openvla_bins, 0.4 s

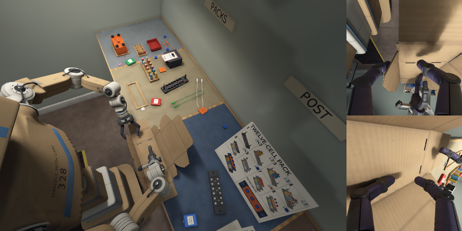R -123 217 1010, -19 -21 96, -31 -91 -26, 36, tips 0 -25 145, 0 27 147. L -249 126 1059, 27 87 41, 88 -39 26, 46, tips 0 32 146, 0 -31 147. Base. Camera 1869, 3 -50 -86

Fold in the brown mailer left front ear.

128 128 128 128 128 128 107 128 128 128 128 128 128 169 131 124 128 130 132 93 128 128 128 128 128 128 128 128 128
